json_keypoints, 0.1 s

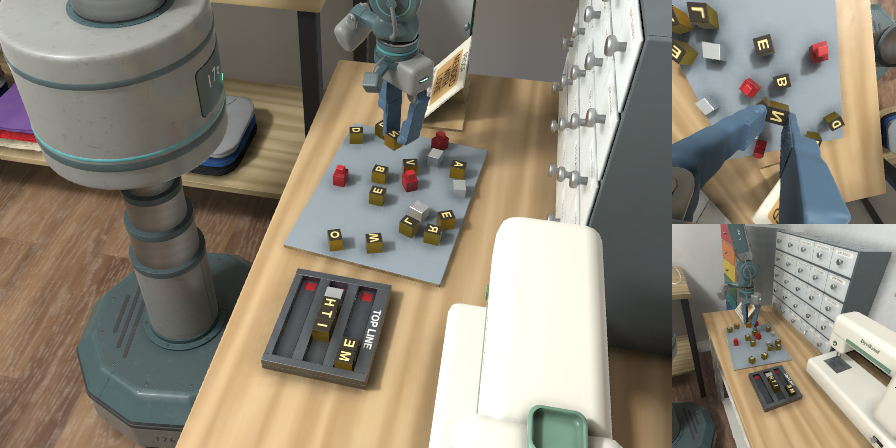R 481 -81 844, 0 0 -100, -70 71 0, 23. Camera 489 -1059 1581, -8 71 -70, 100 9 -2
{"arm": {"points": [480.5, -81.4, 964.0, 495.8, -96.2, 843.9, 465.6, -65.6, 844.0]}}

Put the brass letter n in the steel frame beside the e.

{"arm": {"points": [469.9, -148.2, 963.7, 478.4, -154.7, 843.7, 462.8, -142.1, 843.6]}}
